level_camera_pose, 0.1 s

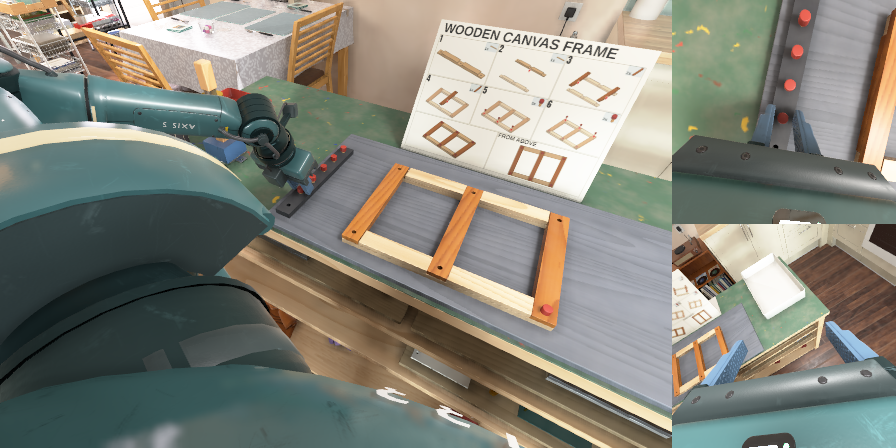R 487 50 -128, 57 65 51, 63 6 -78, 110. L -73 433 534, 23 90 37, 86 -1 -50, 26. Base. Head 51 46. Camera 1336, 0 72 70, 100 0 0
R622512218557565551563506422110 L482608383523590537586499450026 B500500500 E500500

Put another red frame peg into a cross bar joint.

L482608383523590537586499450000
